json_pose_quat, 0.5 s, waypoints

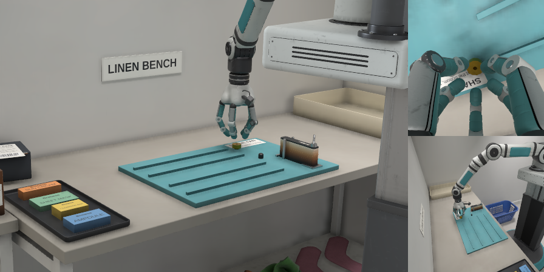R 602 -353 65, 0 0 -100, 100 -1 0, 36, tips 0 -29 147, 23 -7 146, 14 20 146, -14 19 146, -23 -7 146. Camera -512 1264 596, 59 -77 -27, -79 -61 3
{"arm": {"position": [0.602, -0.353, 0.065], "rotation": [0.002, -0.711, -0.703, 0.000], "gripper": 0.036, "thumb": [0.000, -0.029, 0.147], "index": [0.023, -0.007, 0.146], "middle": [0.014, 0.020, 0.146], "ring": [-0.014, 0.019, 0.146], "little": [-0.023, -0.007, 0.146]}}

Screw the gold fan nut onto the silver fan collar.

{"arm": {"position": [0.601, -0.354, 0.047], "rotation": [0.002, -0.709, -0.706, 0.000], "thumb": [0.000, -0.026, 0.147], "index": [0.025, -0.008, 0.147], "middle": [0.016, 0.022, 0.146], "ring": [-0.015, 0.021, 0.147], "little": [-0.025, -0.008, 0.147]}}
